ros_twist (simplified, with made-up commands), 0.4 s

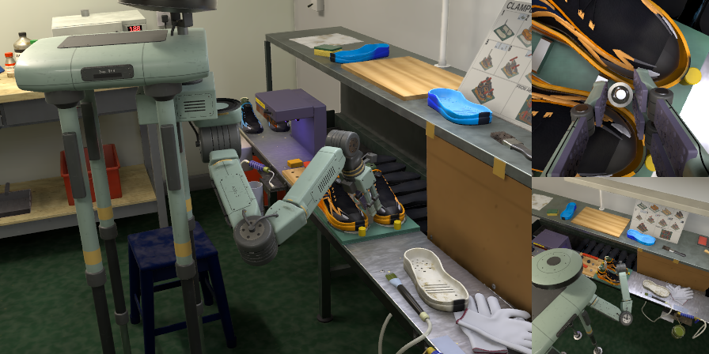R 637 -55 69, 37 26 -89, 58 -82 0, 26. Base. Camera 209 -1671 859, 8 92 -38, 99 -10 -5

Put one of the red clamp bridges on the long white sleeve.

twist: {linear: {x: -0.017, y: -0.009, z: 0.112}, angular: {x: -0.01, y: 0.00, z: 0.02}}
gripper: {position: 0.026}
cmd_vel: {linear: {x: 0.000, y: 0.000}, angular: {z: 0.000}}
